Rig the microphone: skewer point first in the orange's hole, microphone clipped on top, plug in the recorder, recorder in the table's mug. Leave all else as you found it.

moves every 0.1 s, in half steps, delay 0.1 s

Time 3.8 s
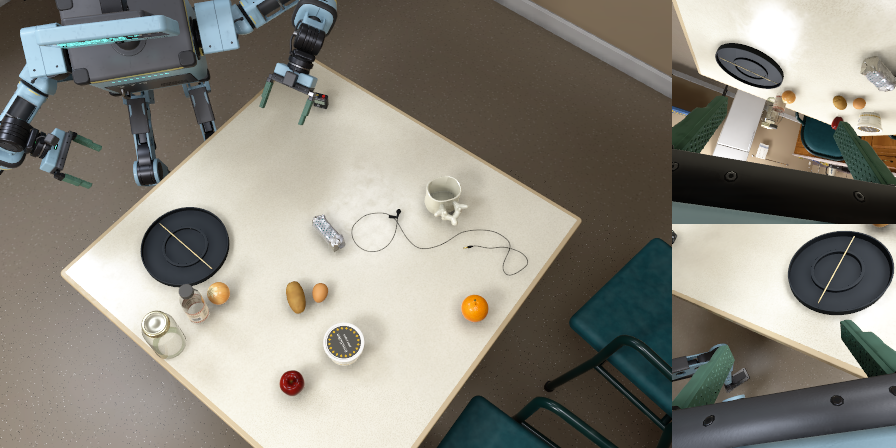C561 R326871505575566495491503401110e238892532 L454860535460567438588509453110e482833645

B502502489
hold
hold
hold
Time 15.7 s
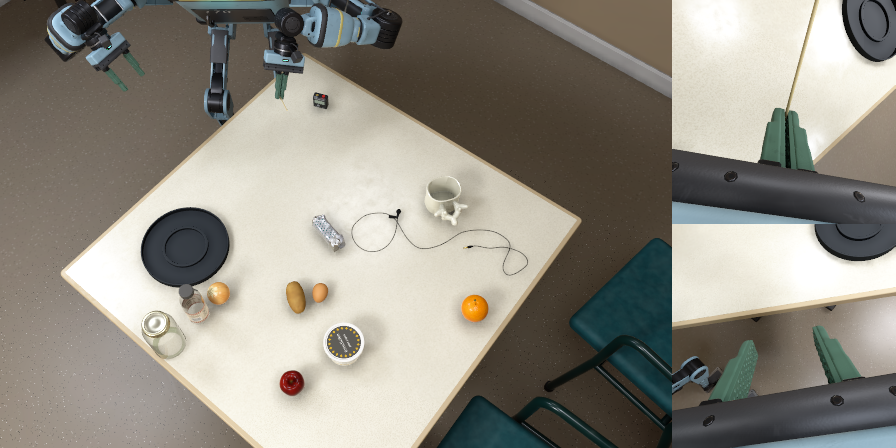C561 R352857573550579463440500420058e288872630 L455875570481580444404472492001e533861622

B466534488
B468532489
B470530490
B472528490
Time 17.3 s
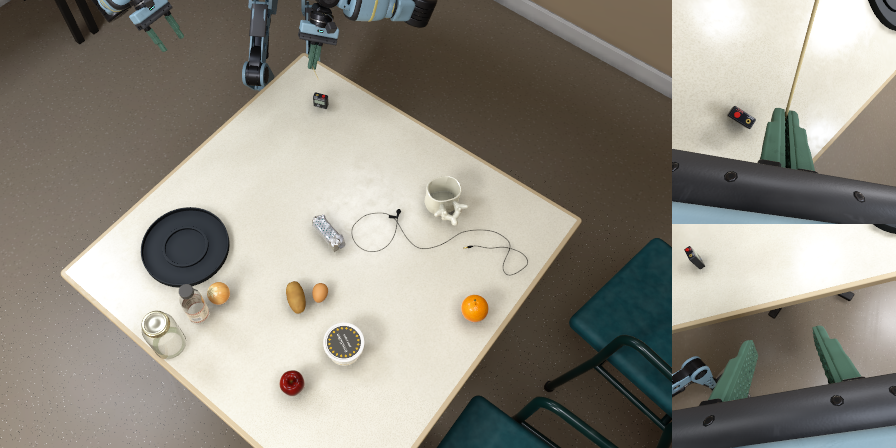C561 R374857605547578459434500424058e314872666 L476875595477580445404472499001e558861640

B502510497
B502512497
B503514497
B504517496
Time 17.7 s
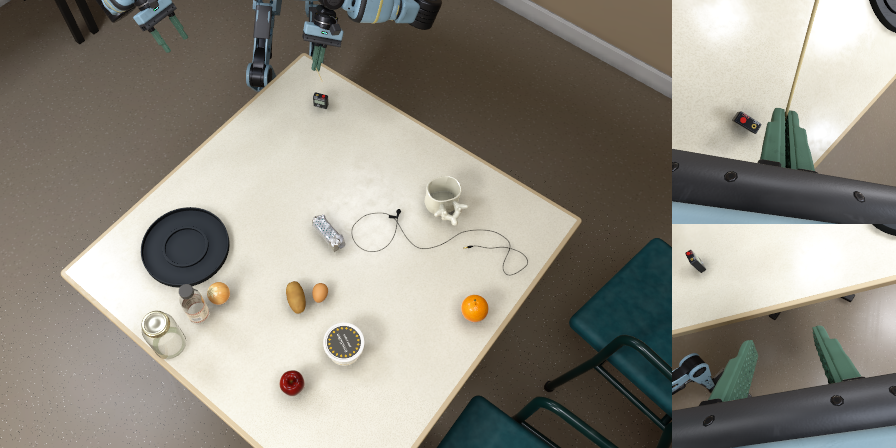C561 R378857604546578459434500425058e319872666 L480875593476580445404472500001e562861638

B504520495
B505522494
B505523494
B506525494
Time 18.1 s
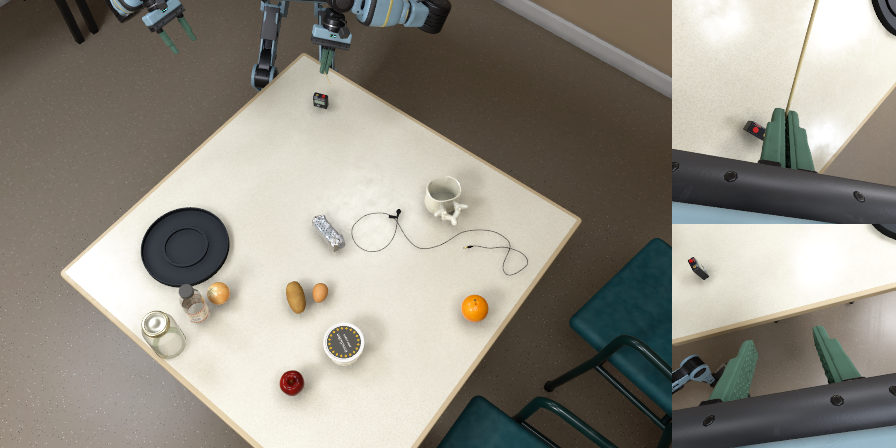C561 R385857602546579458433500426058e326872665 L487875589476580446404472502001e570861633

B506527493
B507529492
B507531492
B508532492
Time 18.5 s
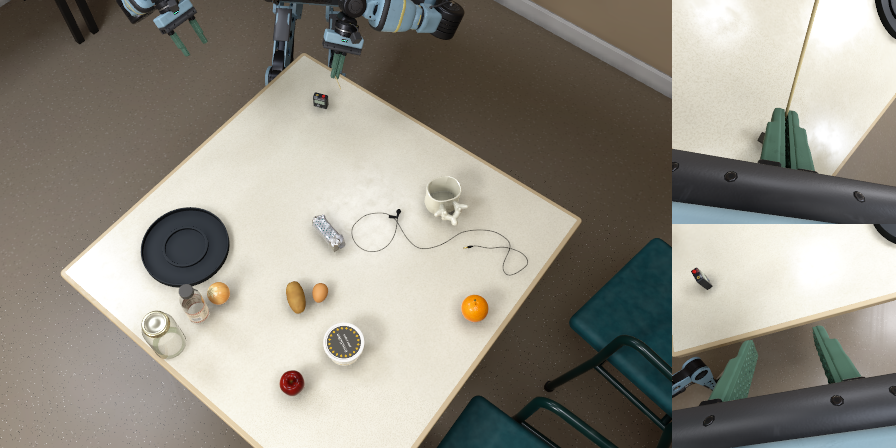C561 R394857599545578457431500428058e337872663 L496875584474580446404472504001e579861626

B508534492
B508535491
B508536491
B509537491
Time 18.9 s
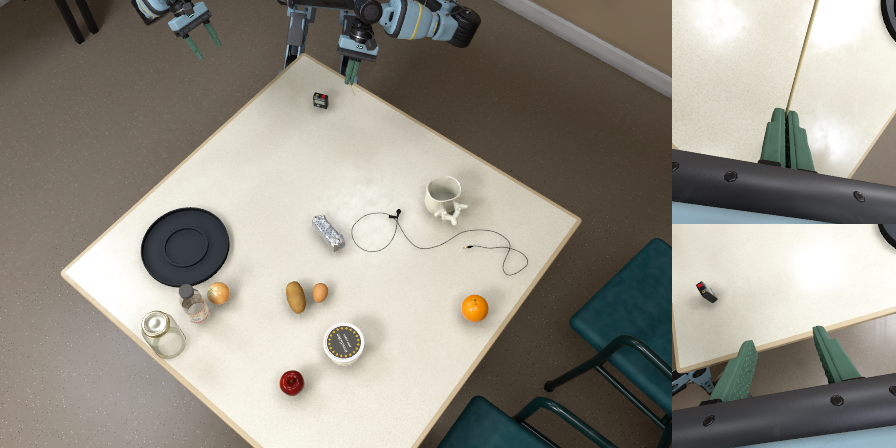C561 R405857595544579456429500429058e350872661 L506875577473580447404472506001e591861617

B509538490
B509539490
B509540490
B509540490
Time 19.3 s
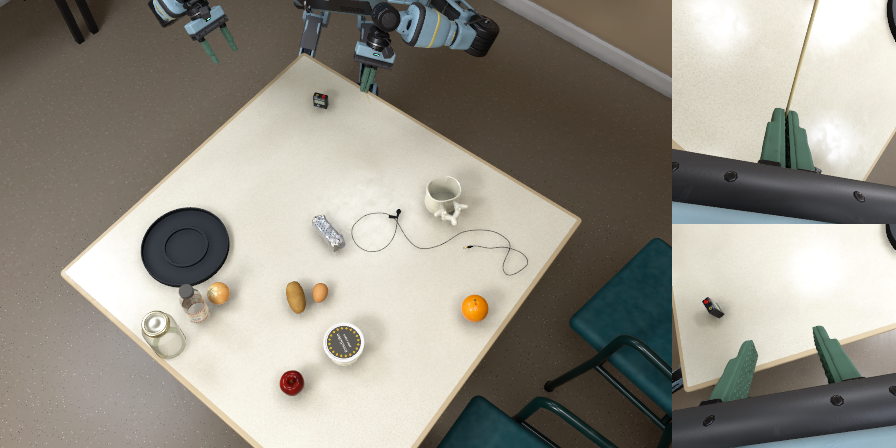C561 R417857590542579455427500432058e364872658 L518875570471580448404472509001e604861607

B510540490
B510540490
B510540490
B509540490
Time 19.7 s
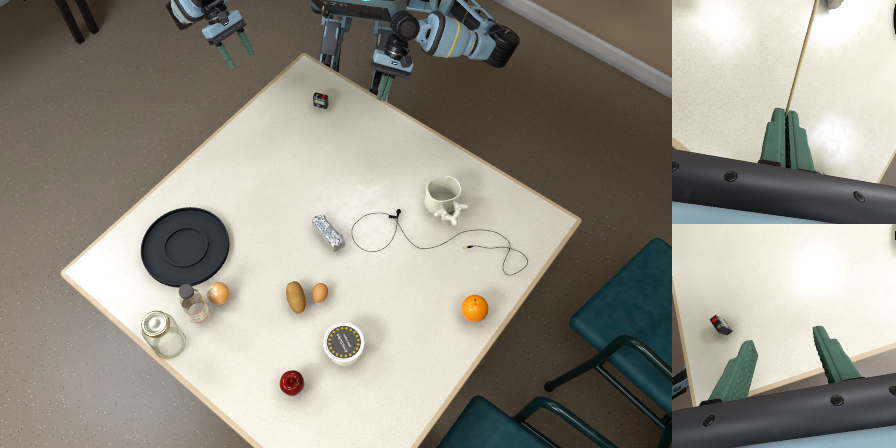C561 R429857585541579453425500434058e378872654 L530875561470580449405472512001e617861596

B509540490
B509540490
B509539490
B509538490
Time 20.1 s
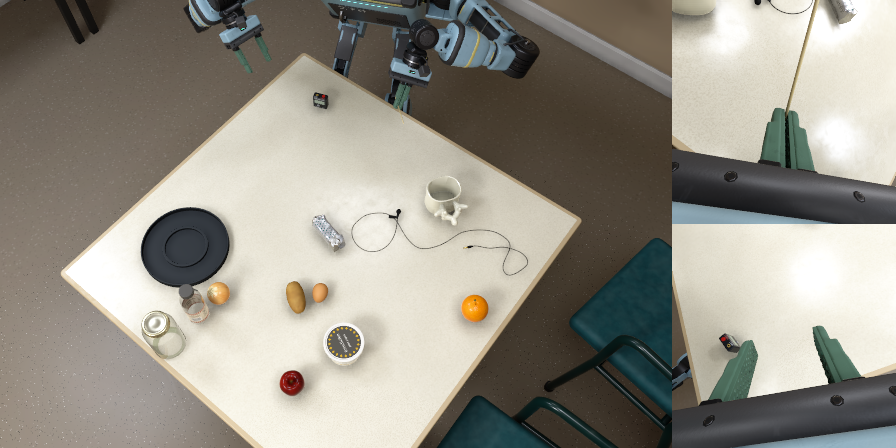C561 R442857580539579452423500436058e393872650 L541875553468580450405472515001e629861585

B509537490
B509536491
B508535491
B508533492
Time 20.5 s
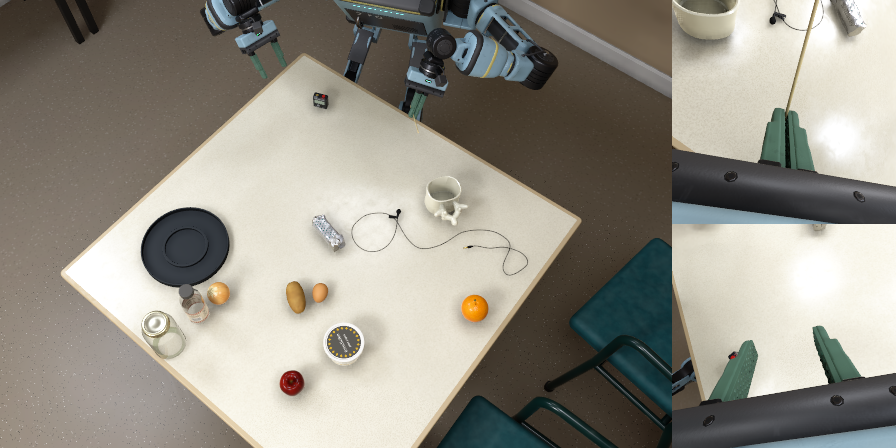C561 R452857574538579451421500438058e405872646 L551875545467580451406472518001e640861574

B507532492
B507530492
B507529492
B506527493
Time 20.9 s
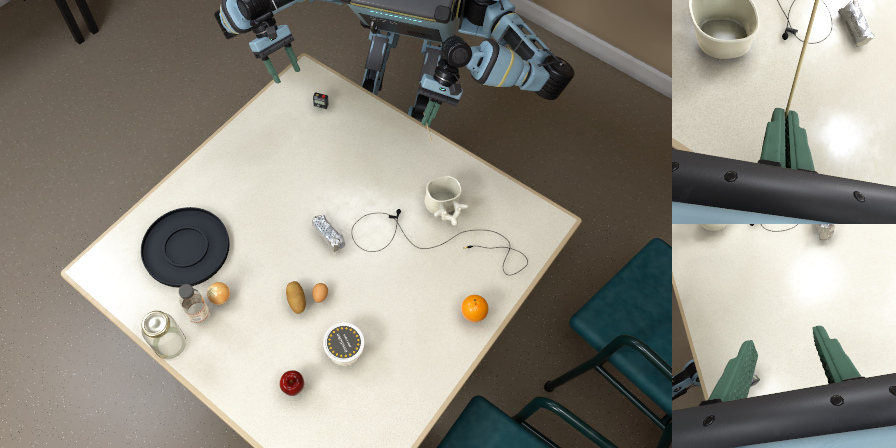C561 R461857570537579450420500440058e416872642 L559875538466580452406472520001e649861565

B506525494
B505523495
B505521495
B504518495
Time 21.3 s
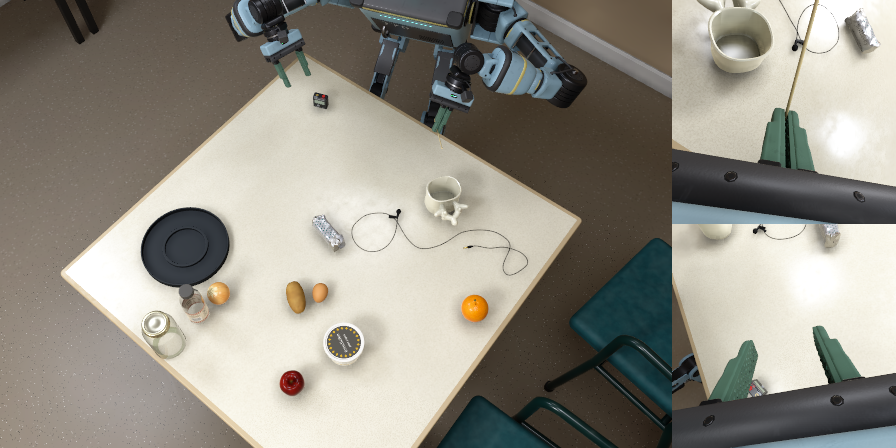C561 R468857566536579450419500442058e424872639 L566875532465580452406472522001e656861558

B504516496
B503514496
B503512497
B502509498
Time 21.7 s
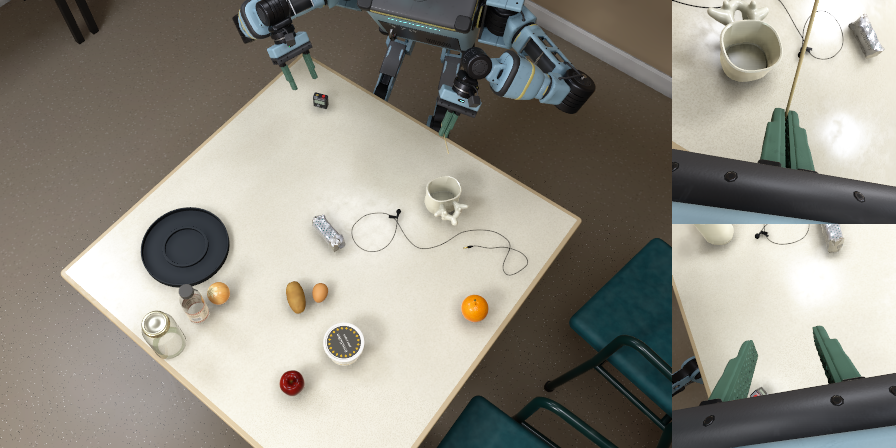C561 R472857563535579449418500443058e429872637 L570875529464580453407472523001e660861553

B501507499
B501504499
hold
B501502499
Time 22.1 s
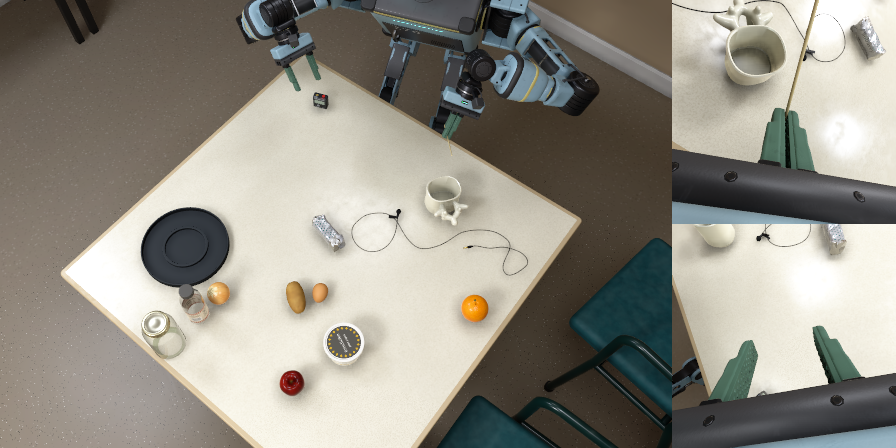C561 R474857563535579449418500443058e431872637 L571875528464580453407472523001e661861552

B501504499
B502506498
B504509498
B505512497
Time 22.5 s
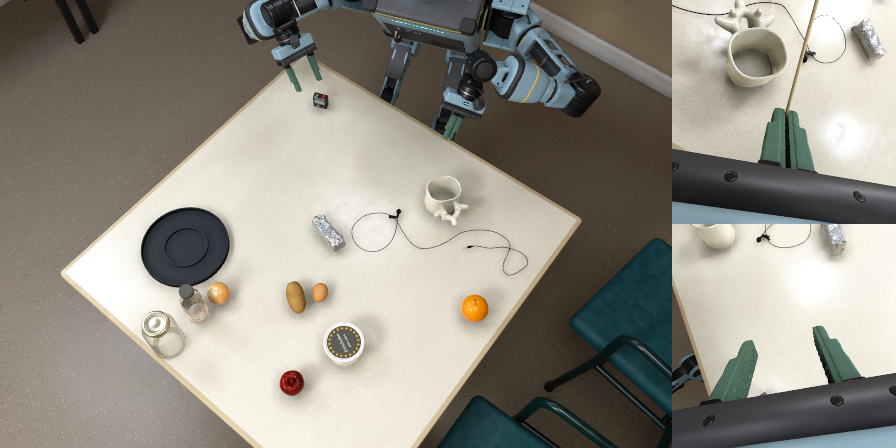C561 R475857562535578449418500443058e433872636 L572875526464580453407472523001e662861550

B506514496
B507516495
B508519495
B508521494
